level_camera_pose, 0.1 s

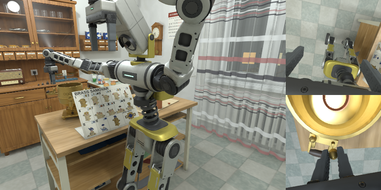R -659 238 1217, 0 100 0, 77 0 -64, 16. L -126 -4 548, 0 100 0, -63 0 78, 110. Base. Camera 524, 0 27 96, 100 1 0
R335559554500600500577500436016 L469499387500600500437500578110 B500500500

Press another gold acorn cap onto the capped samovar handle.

R335559554500600500577500436000 B507500500
